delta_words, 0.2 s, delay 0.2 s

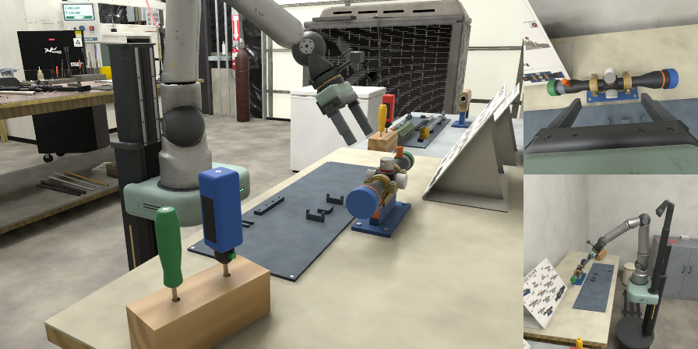R 216 194 923, 49 82 -29, -51 0 -86, 110. Base. Camera 378, 0 30 96, 100 2 0

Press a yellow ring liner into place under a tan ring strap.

done
